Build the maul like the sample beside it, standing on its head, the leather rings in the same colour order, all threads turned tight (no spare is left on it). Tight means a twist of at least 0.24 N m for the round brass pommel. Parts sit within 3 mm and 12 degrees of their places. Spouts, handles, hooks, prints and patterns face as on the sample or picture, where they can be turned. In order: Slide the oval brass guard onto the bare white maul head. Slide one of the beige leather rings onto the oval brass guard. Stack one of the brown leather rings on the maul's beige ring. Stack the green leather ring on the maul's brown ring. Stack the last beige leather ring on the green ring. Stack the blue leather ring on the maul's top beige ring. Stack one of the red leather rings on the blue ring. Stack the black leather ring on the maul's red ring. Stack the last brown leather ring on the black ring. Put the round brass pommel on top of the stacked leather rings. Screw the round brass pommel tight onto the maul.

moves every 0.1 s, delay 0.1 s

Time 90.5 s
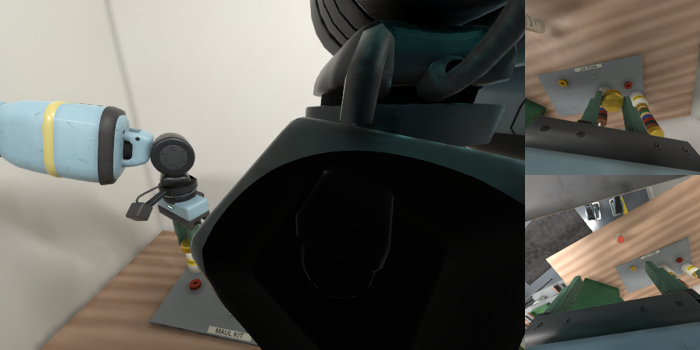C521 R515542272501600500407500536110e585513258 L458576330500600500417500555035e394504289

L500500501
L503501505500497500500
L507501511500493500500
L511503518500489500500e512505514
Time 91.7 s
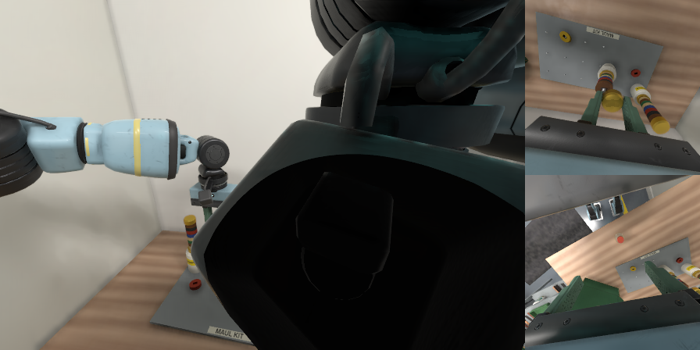C521 R515542272501600500407500536110e585513257 L470581351500600500401500515035e408514304

L501500502500464500500e500505503
L500500500500457500500
L500500499500455500500e500499499
L500498500500455499500e498502500
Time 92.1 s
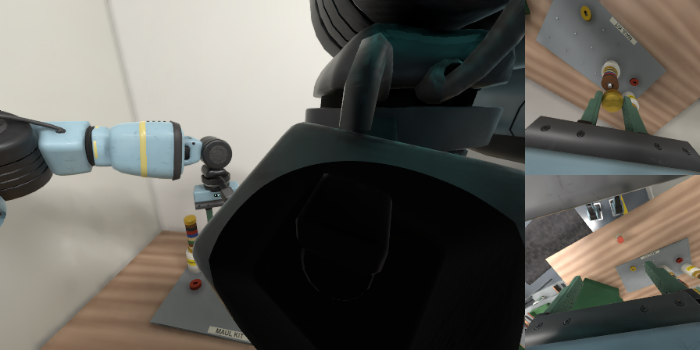C521 R515542272501600500407500536110e585513258 L470581352500600500407500463035e409516306

L499500500500459500500e498503501
L499500500500473500500
hold
hold
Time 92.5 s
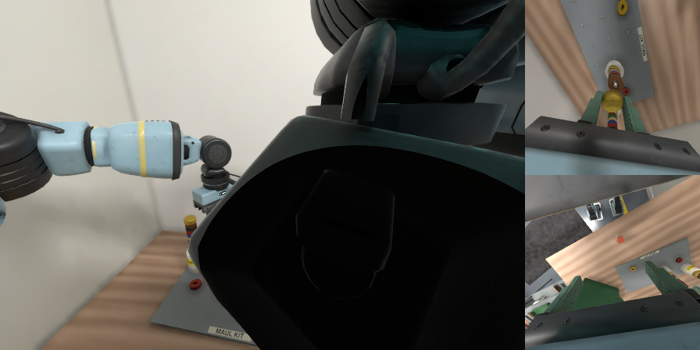C521 R515542272501600501407500536110e585513258 L470581352500600500434500425035e409516306

hold
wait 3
R496507507503497499475e498497499 L505500496
R492516516507494498500e495495499 L509500492
R488525525510491497500e491500504 L508500492
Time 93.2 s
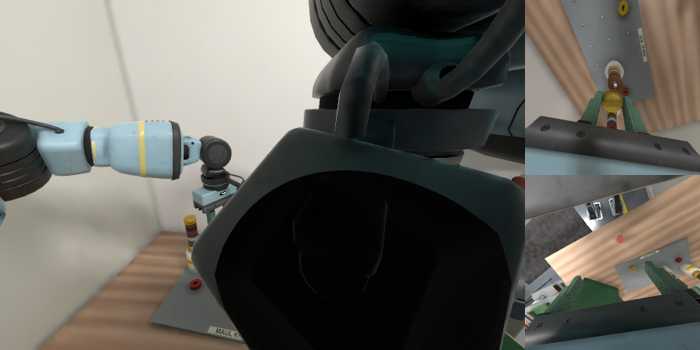C521 R514543273501600502406500534103e585513257 L471581352500600500435500424035e409516306

R485531531512488497500e489508510 L506501494
R483534534514486497500 L504502497
R483534534515487498500 L502504499
R483534534515487499500 L501505499
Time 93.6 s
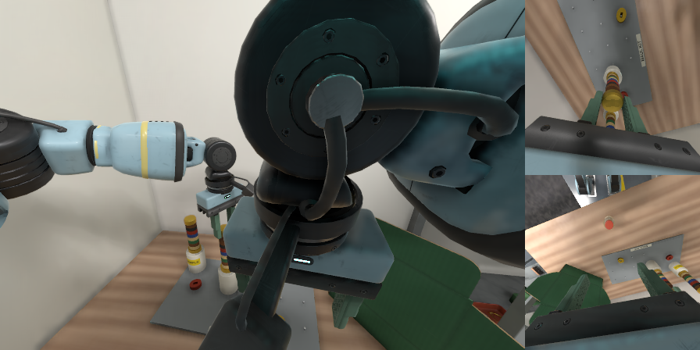C521 R508556285504598519402500519085e580515261 L474582349500600500435500424035e410515306

R483534534515486499500 L500507499
R483533534515486500500 L500507500
R483534535515487501500 L500507500500503500500
R483534535514487502500 L500503500500521500500
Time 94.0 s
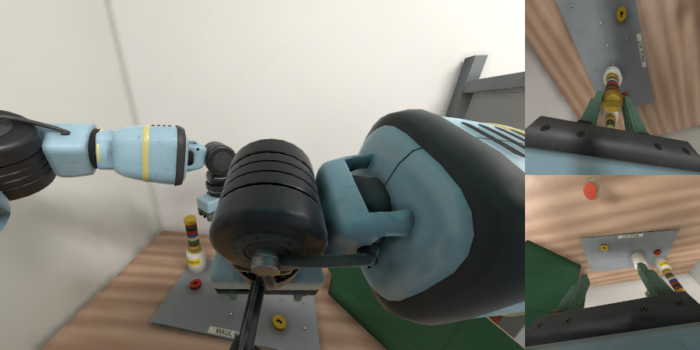C521 R501570300500592540400500499085e577523266 L474584349500600500434500424035e411516307

R483534534514487502500 L501501500500540500500
R483534534515487503500 L501501500500550500500
R483533535515487504500 L500501500500552499500e494512504
R483533535514487504500 L500501500500552499500
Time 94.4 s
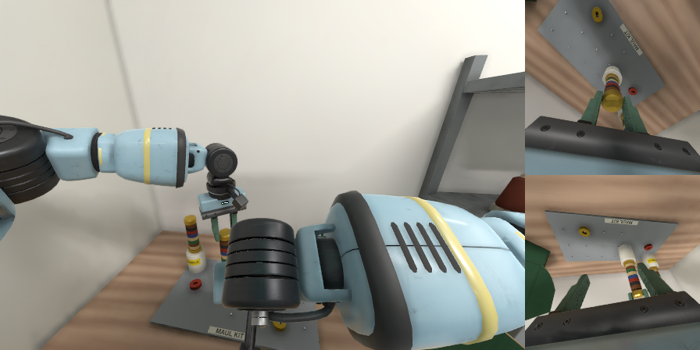C521 R494585315488582557402500479085e575533270 L474585349499600500407499464035e410518308

R482533534514487505500 L500501500500551499500
R482533534514486506500 L501501500500552500500
R483531533513487506500 L501501500501551500500
R486526527511490505500 L500501500500551500500e496510503
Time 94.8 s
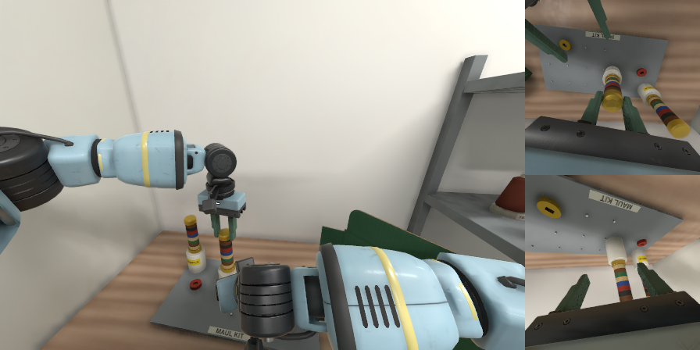C521 R487597328474570567407500463085e575547273 L474585349500600500404500529035e409522309

R489519520508493505500 L500501500500552499500
R494509511504496503500 L500501501500552500500
R499503504 L501501500500552500500
L500501500500551500500
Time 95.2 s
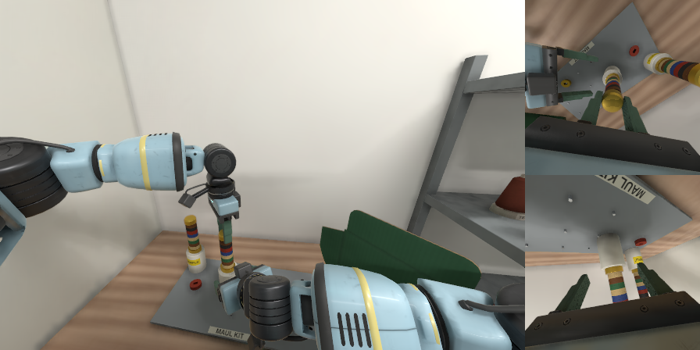C521 R482607338459558571413500450085e574557274 L474585349500600500460500592035e407525310

L500501500500551500500e497509502
L500501500500552500500
L500501500501552500500
L500501500501551500500
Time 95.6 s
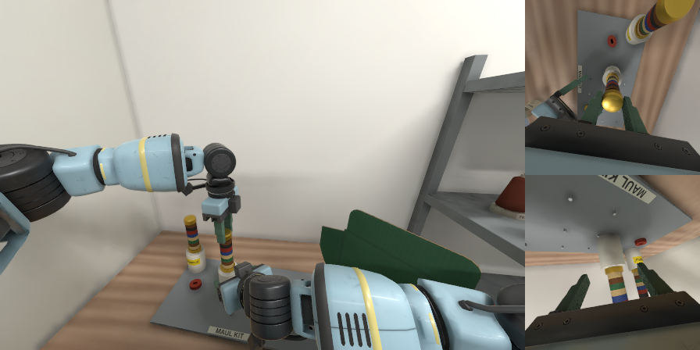C521 R482607338459557571413500450085e574557274 L474585349500600499534500594035e407528311

L500501501501551500500e499506502
L500501501500552500500
L500501501501552500500
L500501500501551500500e499507502
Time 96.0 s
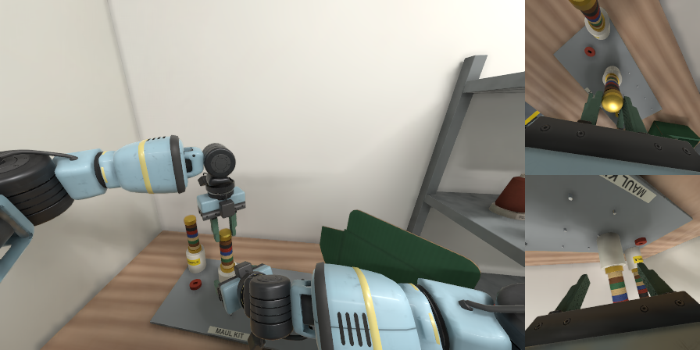C521 R482607338459557571413500450085e574557274 L474585349500600499590500544035e406530312

L500501500501552500500
L500501501501552500500
L500501500501552500500e500506502
L500501500501552500500
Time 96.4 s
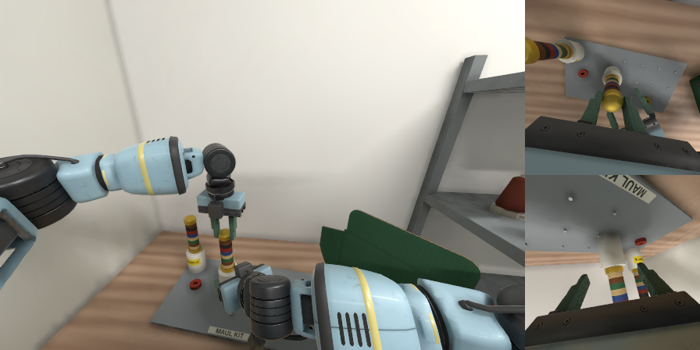C521 R482607338459557571413500450085e574557274 L474585349500600500596500471035e406532312

L500501501500548500500
L500501501500530500500
L500501500501511500500
hold
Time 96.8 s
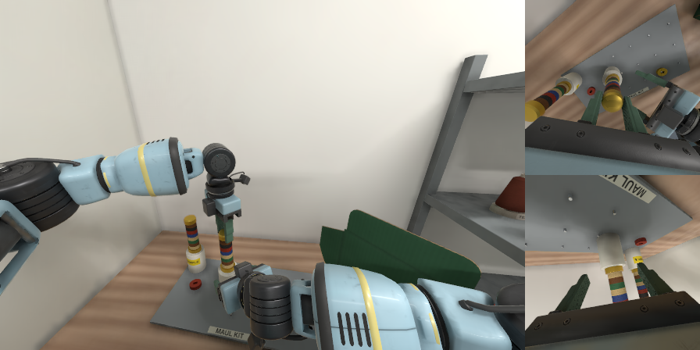C521 R482607338459557571413500450085e574557274 L474585349500600499559499419035e406534313

hold
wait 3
R501500500
hold
hold
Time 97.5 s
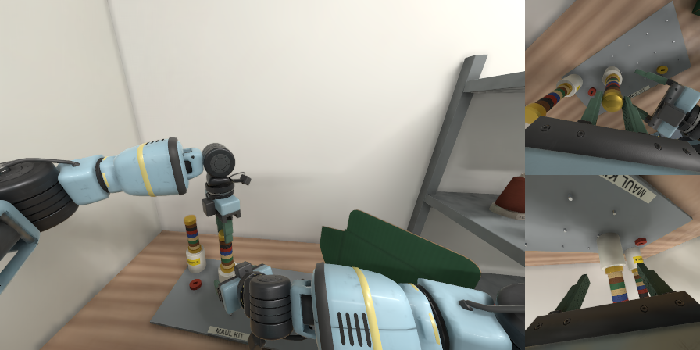C521 R482607338459557571413500450085e574557274 L474585349500600500558499418035e406534312

hold
R496505506 L500501501500500500513
R492510513500500499500 L500501501500496500500
R489515517 L500501501501477500500e500500500
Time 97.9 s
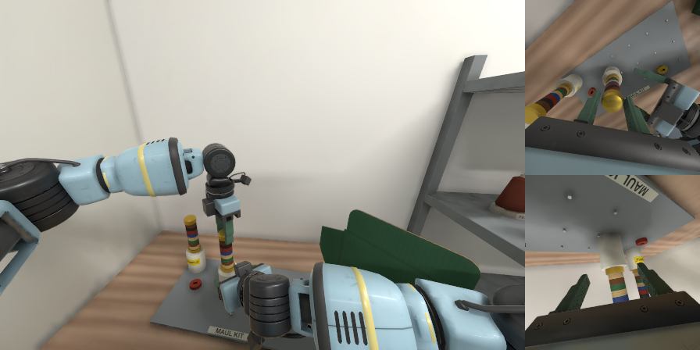C521 R481608340459558571413500450085e573558274 L474585349500600499558499418048e406534313

R488515519 L499500500501456500500
R489514518 L500499500500446500500
R492512515 L500499500500445500500e501495499
R494510512 L500500500500444500500
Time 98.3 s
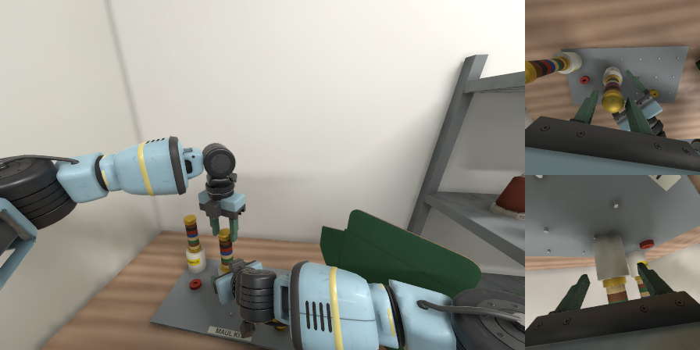C521 R476614348460558571413501450085e565562275 L474585349500600500595500468048e406532312

R495507509501500500460 L500500500500444499500
R497504505501500500460 L501500499500444499500e500497499
R499501501500500500460 L501500499500445500500
R500500500 L500500500500444500500
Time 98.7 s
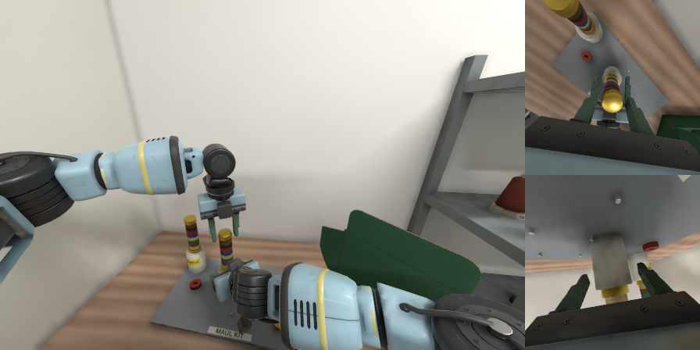C521 R475617351460557571413501450085e561564276 L474585349500600500588500548048e406531312

R500500500500500500460 L500499500500444499500
R500500500500500500460 L500500500499444499500e501496499
R500500500500500500490 L500500500499444500500
R500500500500500500490 L500501500500444500500
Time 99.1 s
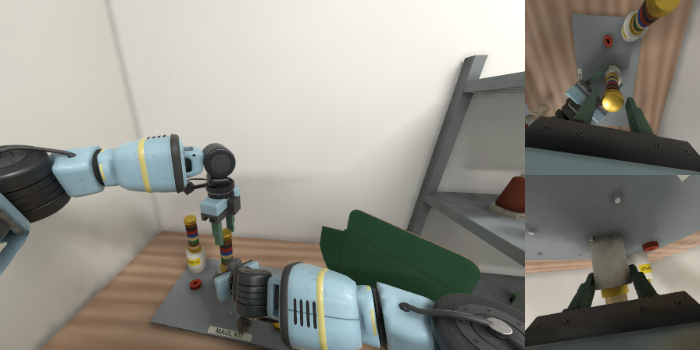C521 R474617351460558571413501450057e560564276 L474585349500600500525500597048e406528311

R500500500500500500490 L500500500500444500500
L500500500500445499500e501494498
L500500500500444500500
L500500500500444500500
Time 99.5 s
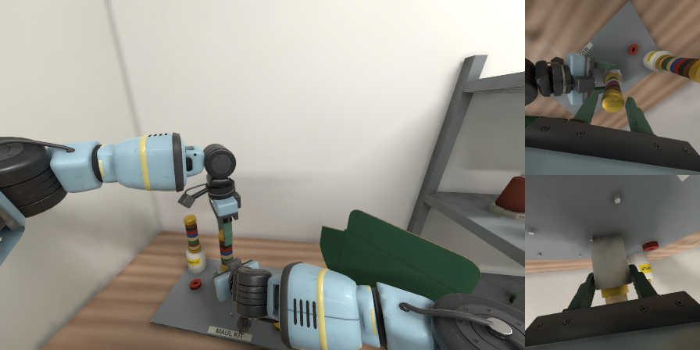C521 R474617351460558571413501450057e560564276 L474585349500600500446500584048e407525310

L500500500500444499500e502494498
L500500500500444499500
L500500500499444499500
L501499500499444500500
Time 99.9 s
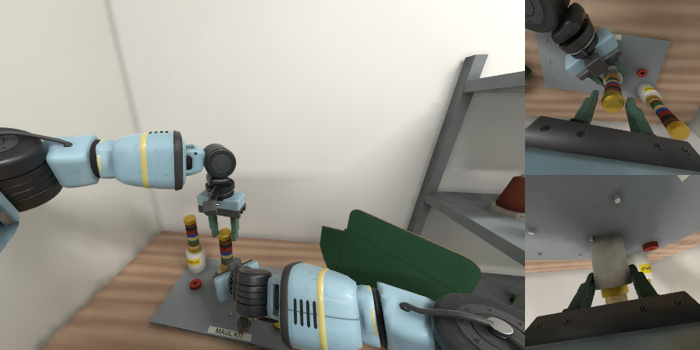C521 R474617351460558571413501450057e561564276 L474585349500600500404500527048e408522309

L500500500500444500500e503493498
L500500499500445500500
L500500499500444500500
L500500500500444500500
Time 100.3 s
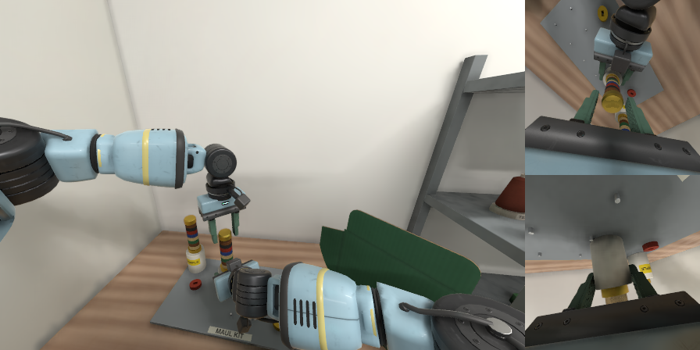C521 R474617351460558571413501450057e560564276 L474585349500600500415500448048e409518308

L500500500500444500500
L500500500500444499500
L500500500500448500500e504492496
L500500500500468500500
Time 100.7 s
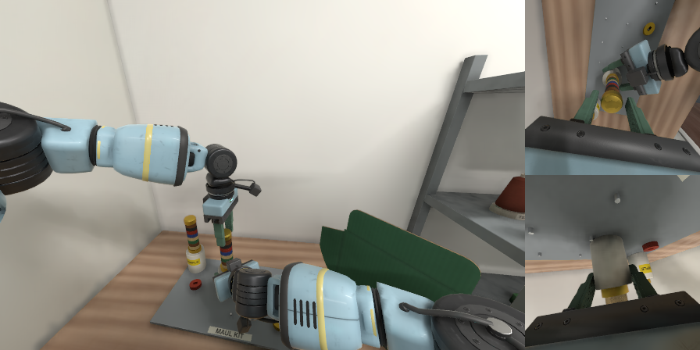C521 R474617351460558571413501450057e560564276 L474585349500600500481500402048e412513305

L500501500500488500500
hold
L500500500500500500474
hold
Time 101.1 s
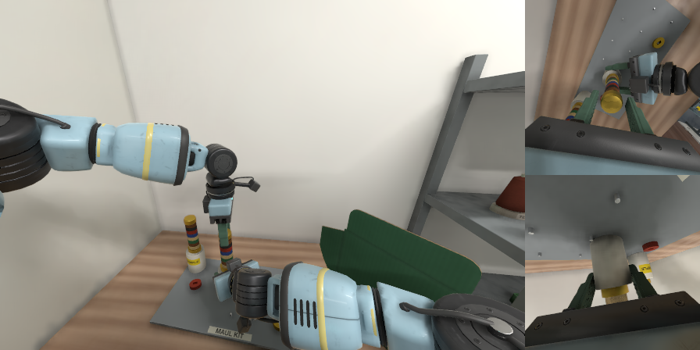C521 R474617351460558571413501450057e560564275 L474585349500600500510500400048e413512305

hold
hold
L500500499500504500500
L500500499500523500500e493512505
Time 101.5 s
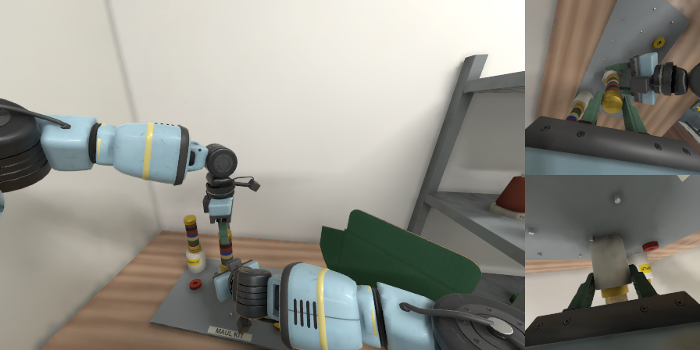C521 R474617351460557571413501450057e561564275 L474585349500600500510500400035e413512305

L500500500500544500500
L500500500500554500500e493516507
L500500500500555500500
L500499500500555500500
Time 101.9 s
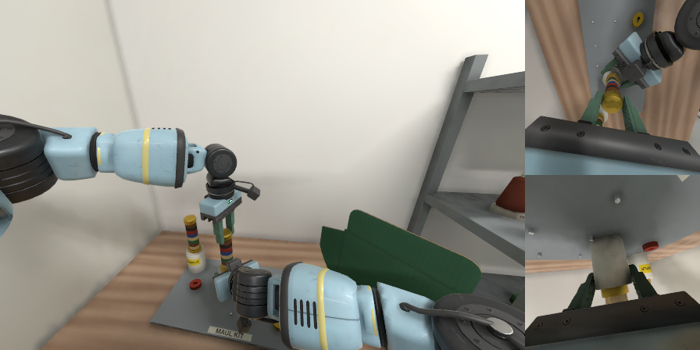C521 R474617351460558571413501450057e561564275 L474585349500600500458500409035e410517307

L500499501500556500500
L500499501501556500500
L500499501501556500500e496510503
L500499500501556500500
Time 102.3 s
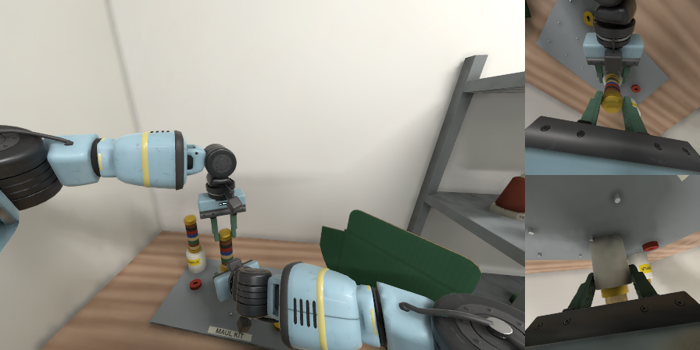C521 R474617351460558571413501450057e560564276 L474585349500600499402500479035e409521309

L500499501501556500500
L500499501501555500500
L501499501501555500500e498509503
L501499501501556500500
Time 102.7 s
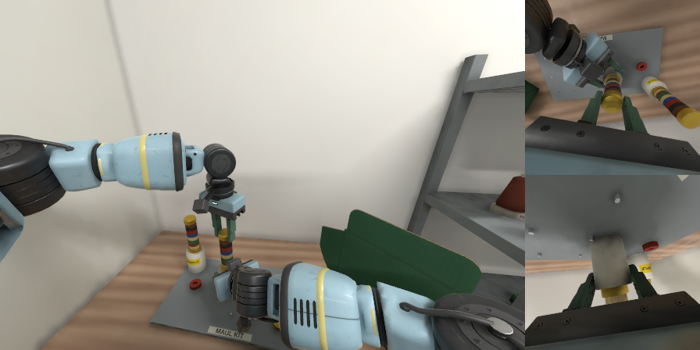C521 R474617351460558571413501450057e560564275 L474585349500600499418501557035e407524310

L501499501501556500500
L500499500501556500500
L500499500501556500500e498507502
L501499500501556500500
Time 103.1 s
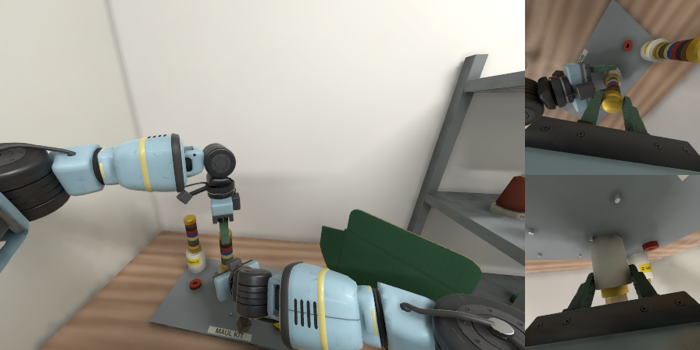C521 R474617351460557571413501450057e561564275 L474585349500600499486501599035e407527311

L501499501501556500500
L501499500501556500500e500505502
L501499500501555500500
L500499500501556500500
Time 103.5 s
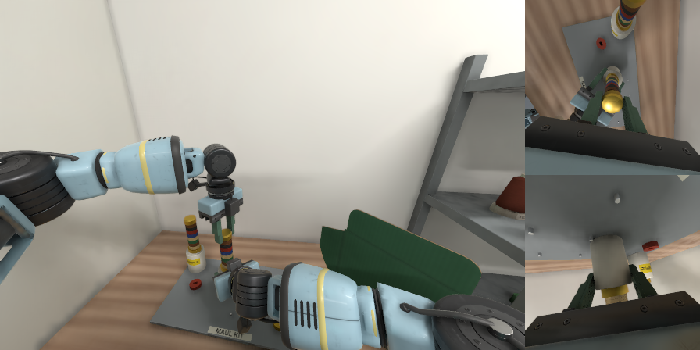C521 R474617351460557571413501450057e561564275 L474586349500600499563501577035e406530312

L500499500501556500500
L500499500501556500500
L501499500501556500500
L500499500500556500500
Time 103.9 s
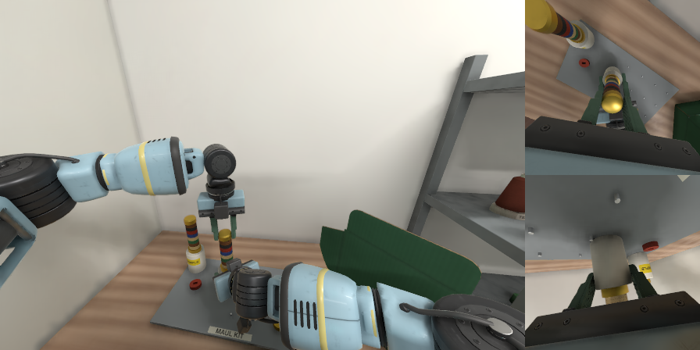C521 R474617351460557571413501450057e561564275 L474586349500600500600500506035e406532312

L500499500500556500500e497508501
L500499500500556500500
L500499500500552500500
L499499500500533500500
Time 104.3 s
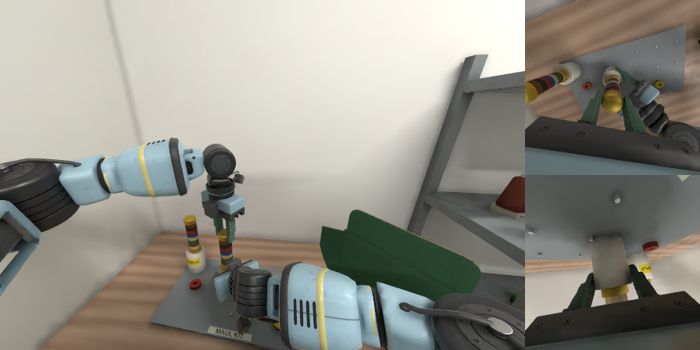C521 R474617351460558571413501450057e560564275 L474586349500600500573500431035e406534312

hold
hold
hold
L500499500501500500513
hold
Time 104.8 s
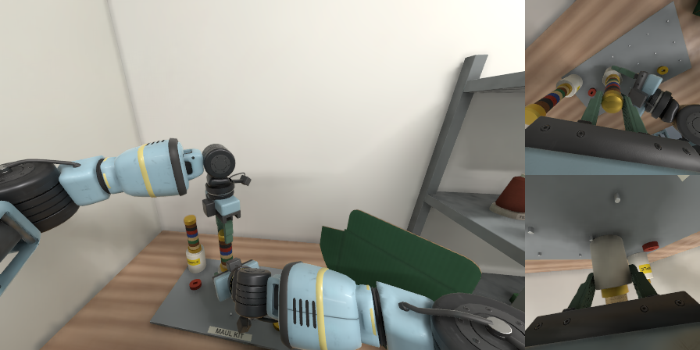C521 R474617351460558571413502450057e560564276 L474586349500600499558499419035e406534313

hold
hold
L500500499500496500500
L500500499499477500500
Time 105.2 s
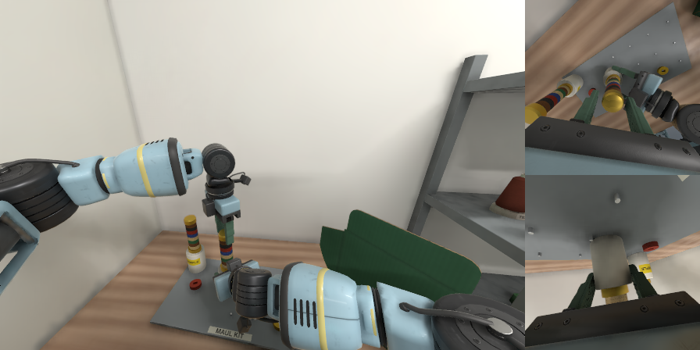C521 R474617351460558571413501450057e560564276 L474585349501600500558500418048e406534312

L500500500499457500500e502497500
L500500501500446500500
L500500500500444500500e500497499
L500500499500444500500
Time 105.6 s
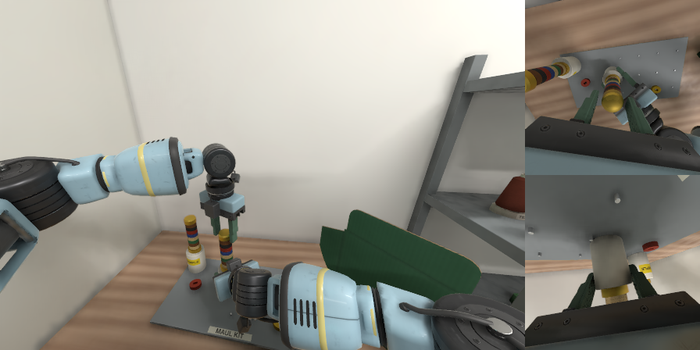C521 R474617351460558571413501450057e560564275 L474585349500600500591500459048e406533312

L500500500500444500500
L501500500500444500500e501496499
L501500500500444499500
L500500500500444499500
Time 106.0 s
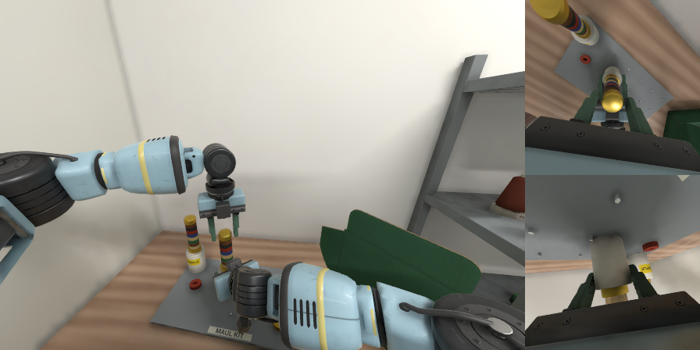C521 R474617351460558571413501450057e560564276 L474585349500600500592500539048e406531312

L500500500500445500500
L500500500499445500500e502495499
L500500500500444500500
L500500500500443500500
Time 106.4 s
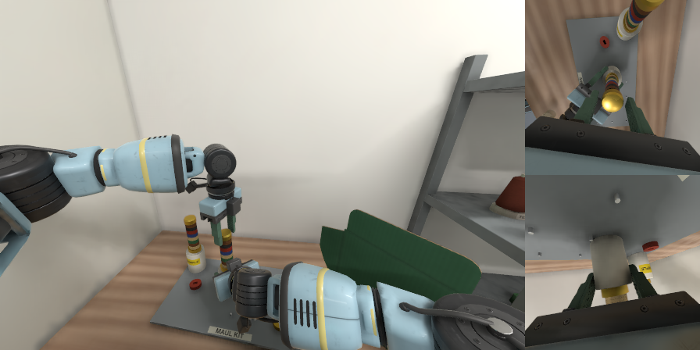C521 R474617351460558571413501450057e560564276 L474585349500600500535500594048e407528311

L500500500500444499500e501496499
L500500500500444499500
L500501500500445500500
L500500500500444500500
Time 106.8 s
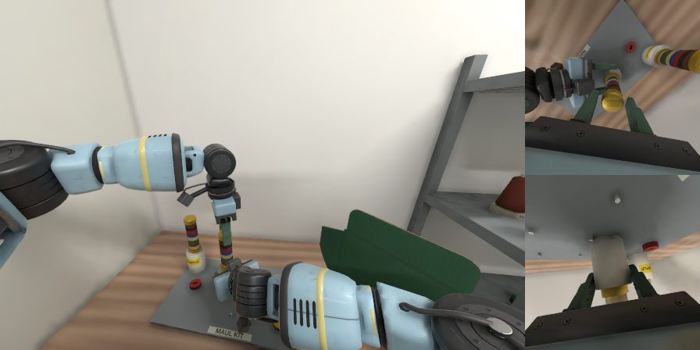C521 R474617351460558571413501450057e560564276 L474585349500600500454500589048e407526310

L500499500500445499500
L500500499500445499500e501494498
L501500499500444499500
L500501500499444500500
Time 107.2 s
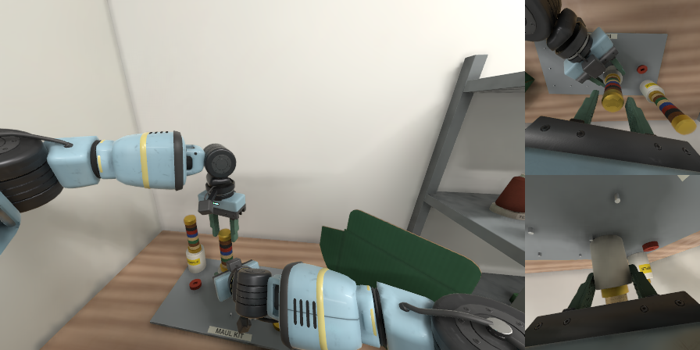C521 R474617351460558571413501450057e560564276 L474585349500600500404500528048e408522309

L500500500499444500500
L500500500500444500500
L500500500500445500500e503493497
L500500500500445499500
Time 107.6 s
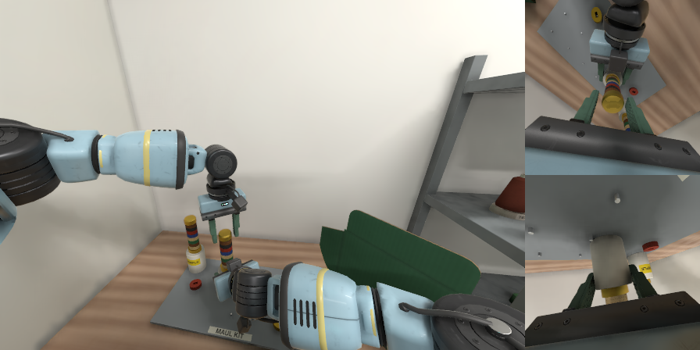C521 R474617351460558571413501450057e560564276 L474586349500600500410500456048e410518308

L500500500500444500500
L501499499500444500500
L501500500500448500500
L500500500500467500500
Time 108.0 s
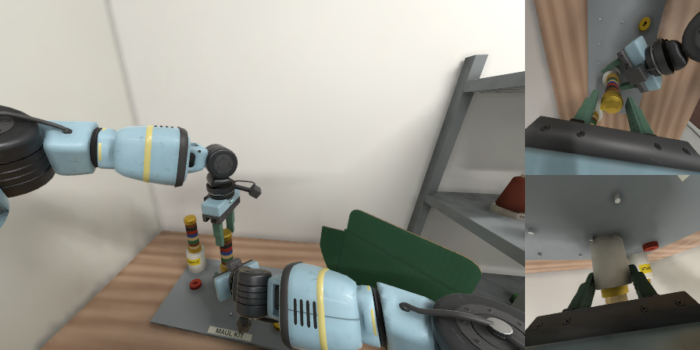C521 R474617351460558571413501450057e560564276 L474585349500600500470500405048e412514306

L500500500500488500500
hold
L500500500500500500474
hold
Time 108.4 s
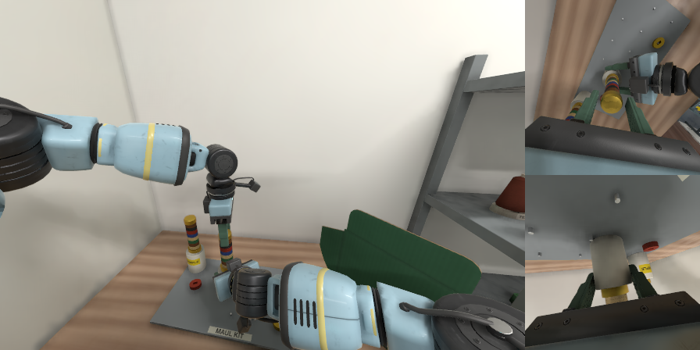C521 R474617351460558571413501450057e560564276 L474585349500600500510500401048e413512305

hold
hold
L500500499500504500500
L500500499500523500500e492514506
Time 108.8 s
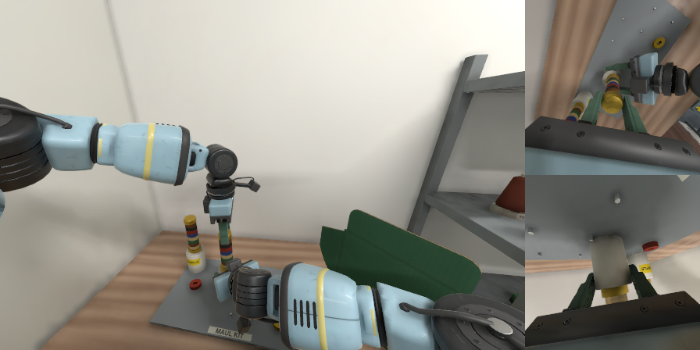C521 R474617351460557571413501450057e560564275 L474585349500600500510500401035e413512305

L500500500500544500500e488522509
L499500501500554500500
L499500501500555500500
L500500500501555500500
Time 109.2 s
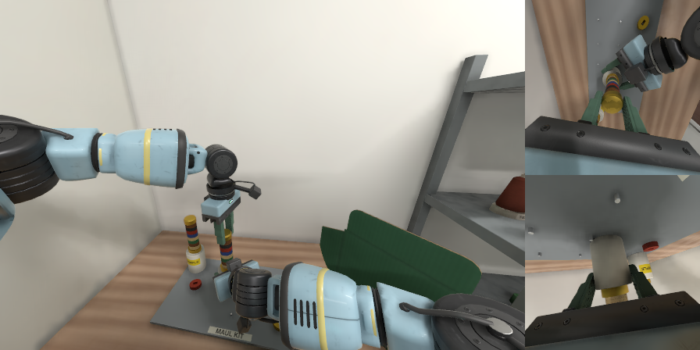C521 R474617351460558571413501450057e561564275 L474586349500600500467500405035e410518308

L500500501500555500500
L500500501500556500500e496512504
L500500501501556500500
L500500501501556500500
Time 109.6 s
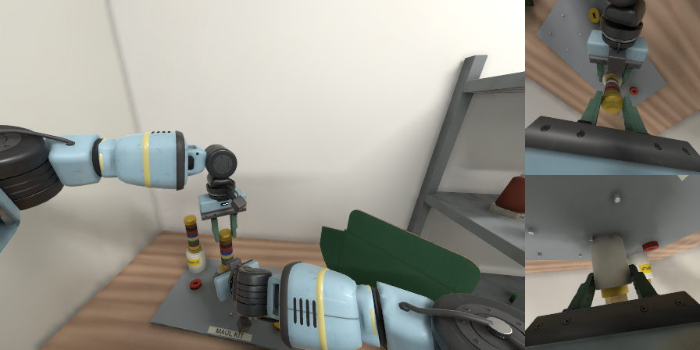C521 R474617351460558571413501450057e560564276 L474586349500600499405499469035e409522309

L500499501500556500500
L500499501500556500500
L501500501501556500500e497510503
L501499501501556500500
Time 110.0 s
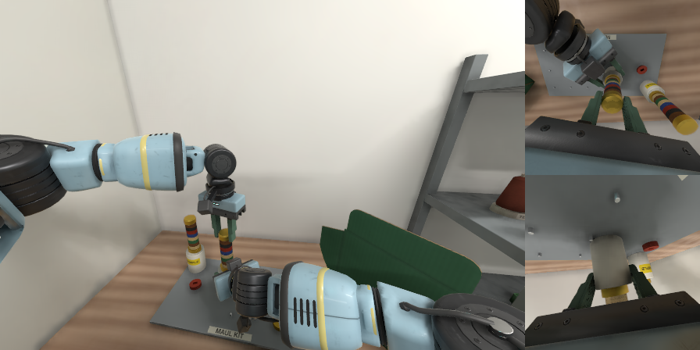C521 R474617351460558571413501450057e560564275 L474585349500600499412500548035e407525310

L501499501501555500500
L501499501501556500500
L501499500501556500500
L501499500501556500500e497509502
